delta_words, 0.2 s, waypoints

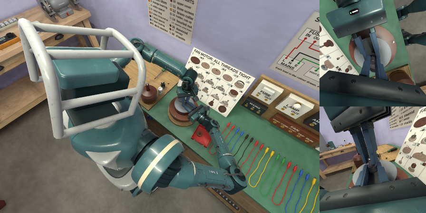R 136 796 499, -62 7 78, 78 0 63, 25. L 131 769 504, 0 100 0, -99 0 -16, 14. Base. Camera 928, -3 85 52, 100 3 0

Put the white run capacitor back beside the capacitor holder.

R near 1 cw 8 close 10 L right 0 ccw 1 close 14 B499500500
